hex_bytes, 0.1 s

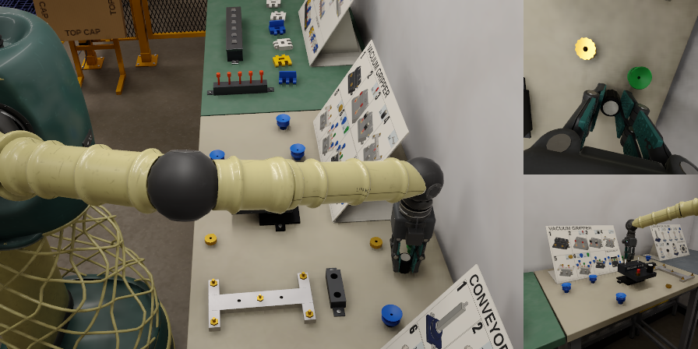R 285 984 857, 0 100 0, 100 0 -7, 28. Camera 1017, -2 65 76, 100 3 0

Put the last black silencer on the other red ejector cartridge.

80F7ED7B48028037C5FFF
